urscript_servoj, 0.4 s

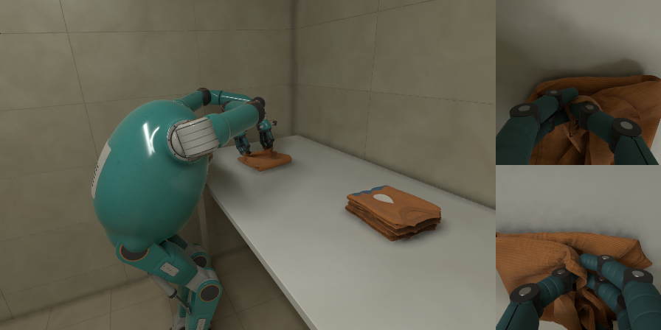R joints 128 -3 -79 64 82 -98 -5, 422 204 51, 25 -20 -95, -11 97 -23, 0, tips 0 -5 146, 12 9 145, -12 8 148. L joints 107 79 -81 96 -72 65 -44, 568 233 48, 11 -31 -94, 12 -94 32, 0, tips 0 -2 143, 12 -8 148, -12 -13 144. Torso joints 373. Base. Camera -101 -1062 490, 36 87 -34, 92 -40 -5
servoj([2.2281, -0.0517, -1.3766, 1.1192, 1.4285, -1.7160, -0.0807]) # right
rq_move(255) # right
set_thumb([0.000, -0.005, 0.146]) # right
set_index([0.012, 0.009, 0.145]) # right
set_middle([-0.012, 0.008, 0.148]) # right
servoj([1.8662, 1.3778, -1.4125, 1.6792, -1.2653, 1.1274, -0.7723]) # left
rq_move(255) # left
set_thumb([0.000, -0.002, 0.143]) # left
set_index([0.012, -0.008, 0.148]) # left
set_middle([-0.012, -0.013, 0.144]) # left
set_torso([0.373])
set_base([0.000, 0.000, 0.0000])

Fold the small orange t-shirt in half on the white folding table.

servoj([2.2290, -0.0828, -1.3801, 1.0715, 1.4266, -1.7151, -0.0983]) # right
set_thumb([0.000, 0.021, 0.129]) # right
set_index([0.012, -0.009, 0.137]) # right
set_middle([-0.012, -0.014, 0.136]) # right
servoj([1.8481, 1.3920, -1.4082, 1.6807, -1.2586, 1.1096, -0.7949]) # left
set_thumb([0.000, -0.023, 0.130]) # left
set_index([0.012, 0.015, 0.136]) # left
set_middle([-0.012, -0.002, 0.139]) # left
